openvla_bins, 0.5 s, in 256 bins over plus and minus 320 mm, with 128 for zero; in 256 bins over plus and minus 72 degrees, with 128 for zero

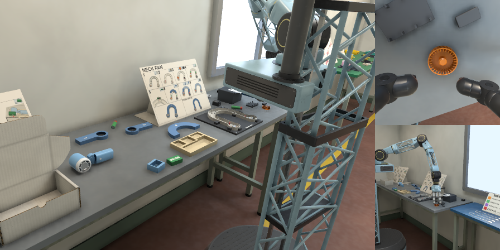R 478 -143 1842, -6 92 38, 94 -7 34, 46, tips 0 -36 158, 30 125 156, 0 34 160, -30 125 157. Base. Camera 626, 7 -91 -40

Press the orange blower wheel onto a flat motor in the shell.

130 128 132 129 127 127 77 128 128 128 128 128 128 128 128 128 128 128 128 128 128 128
